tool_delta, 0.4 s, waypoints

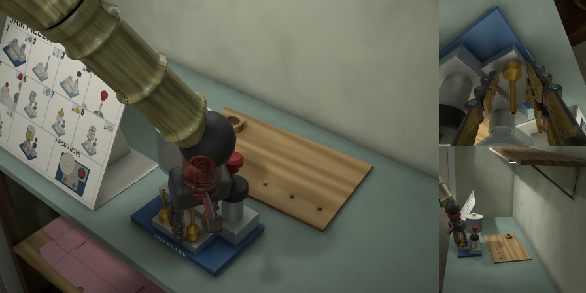R -52 743 720, -12 94 32, -94 -1 -33, 41. Camera 810, 0 62 79, 100 0 0

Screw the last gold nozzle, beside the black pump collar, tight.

R501500502475500429495
